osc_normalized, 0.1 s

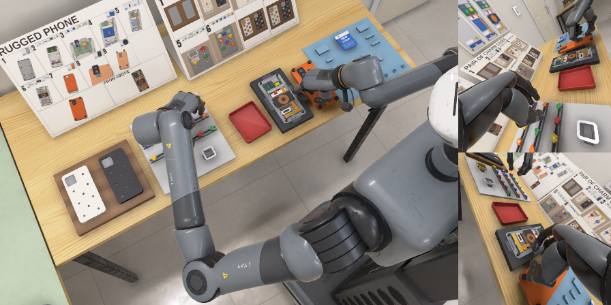R 419 -94 61, 1 2 -100, 91 42 2, 9, tips 17 28 108, 25 62 109, 6 44 75, -13 40 67. L 560 211 103, 3 -18 -98, -49 86 -17, 21, tips 17 -28 123, 25 -66 125, 6 -65 125, -14 -66 121. Base. Camera 62 438 1147, 32 -21 -93, -61 -79 -3

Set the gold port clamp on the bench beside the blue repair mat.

[0.003, 0.023, -0.002, 0.002, 0.001, -0.112, 0.88, 0.003, 0.003, -0.008, -0.001, -0.020, -0.006, 0.000, -0.002, -0.011, 0.000, 0.000, -0.015, 0.000, 0.000, 0.000, 0.000, 0.000, 0.000, 0.57, 0.000, 0.000, 0.000, 0.000, 0.000, 0.000, 0.000, 0.000, 0.000, 0.000, 0.000, 0.000, 0.000, 0.000, 0.000]
